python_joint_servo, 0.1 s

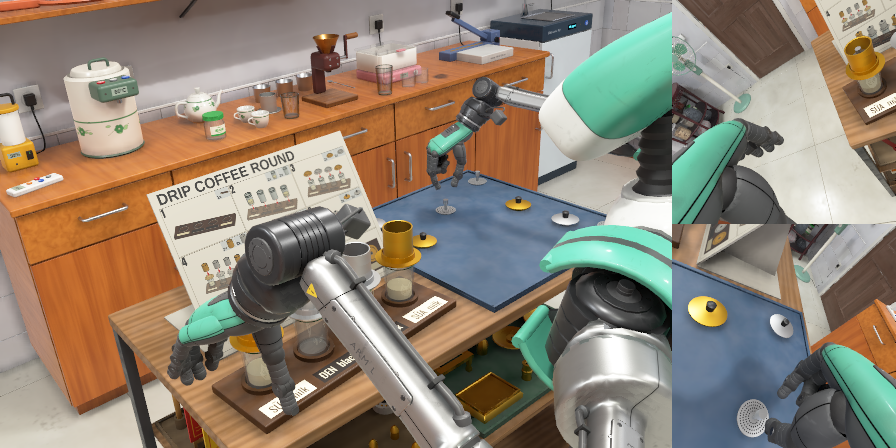R joints 94 60 -79 49 116 -74 -62, 611 -459 79, 0 0 -100, 67 74 0, 13, tips 15 27 124, 15 66 126, 7 44 74, -10 41 66, -21 39 60. L joints 114 114 -69 124 98 -84 11, 349 447 243, 0 0 -100, -100 1 0, 96, tips 15 12 123, 21 -106 124, 4 -106 125, -13 -107 122, -28 -104 102. Torso joints 200. Base. Camera -84 818 685, 56 -70 -43, -80 -60 -7
right.servo_j([1.647, 1.040, -1.376, 0.864, 2.026, -1.283, -1.086])
right.gripper.move(0.013)
right.move_thumb(0.015, 0.027, 0.124)
right.move_index(0.015, 0.066, 0.126)
right.move_middle(0.007, 0.044, 0.074)
right.move_ring(-0.010, 0.041, 0.066)
right.move_little(-0.021, 0.039, 0.060)
left.servo_j([1.991, 1.988, -1.200, 2.165, 1.708, -1.475, 0.193])
left.gripper.move(0.096)
left.move_thumb(0.015, 0.012, 0.123)
left.move_index(0.021, -0.106, 0.124)
left.move_middle(0.004, -0.106, 0.125)
left.move_ring(-0.013, -0.107, 0.122)
left.move_little(-0.028, -0.104, 0.102)
torso.move(0.200)
base.move(0.000, 0.000, 0.000)

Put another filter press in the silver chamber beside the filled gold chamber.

right.servo_j([1.617, 1.036, -1.370, 0.859, 2.033, -1.262, -1.102])
right.move_index(0.016, 0.066, 0.126)
right.move_little(-0.021, 0.039, 0.059)
left.servo_j([1.991, 1.988, -1.200, 2.165, 1.707, -1.475, 0.194])
